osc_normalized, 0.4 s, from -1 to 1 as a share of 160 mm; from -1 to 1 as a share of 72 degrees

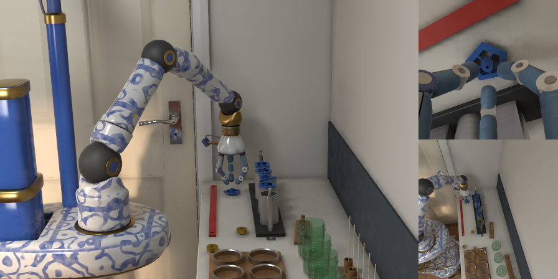R 412 359 49, 0 -1 -100, 83 55 -1, 22, tips 0 -19 146, 16 10 147, -16 10 147. Base. Camera 361 -1640 720, -1 97 -26, 100 0 -3

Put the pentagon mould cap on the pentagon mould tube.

[-0.001, 0.000, -0.019, 0.000, 0.000, 0.000, 0.69, 0.000, 0.000, 0.000, 0.000, 0.000, 0.000, 0.000, 0.000, 0.000, 0.000, 0.000, 0.000]
